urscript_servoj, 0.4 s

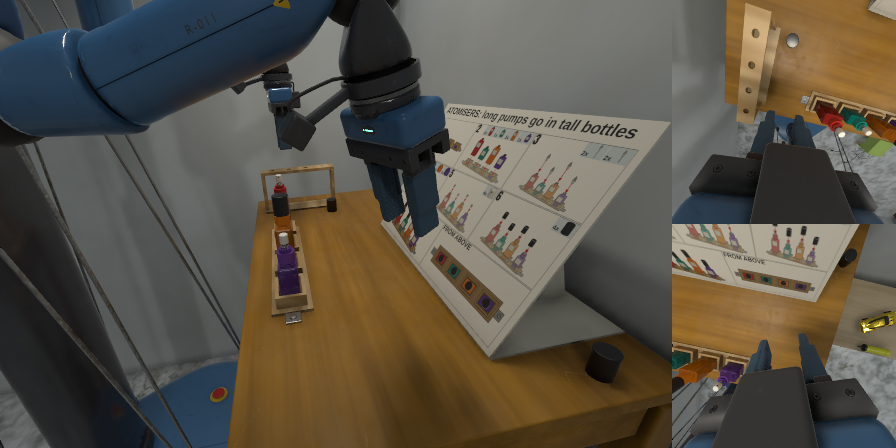R joints 10 -2 110 9 -95 -30, 473 -250 179, 26 11 -96, 37 -93 -1, 41. L joints 5 -11 123 0 -112 0, 354 237 192, 0 0 -100, 8 -100 0, 27. Torso joints 783. Base. Camera 341 -562 315, 14 91 -40, 98 -18 -5
servoj([0.1733, -0.0263, 1.9165, 0.1543, -1.6505, -0.5196]) # right
rq_move(144) # right
servoj([0.0790, -0.1933, 2.1526, 0.0027, -1.9566, -0.0007]) # left
rq_move(182) # left
set_torso([0.783])
set_base([0.000, 0.000, 0.0000])

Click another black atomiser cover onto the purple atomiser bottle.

servoj([0.4019, 0.1874, 1.6084, 0.3402, -1.5588, -0.9529]) # right
servoj([0.0782, -0.1923, 2.1511, 0.0020, -1.9568, -0.0001]) # left
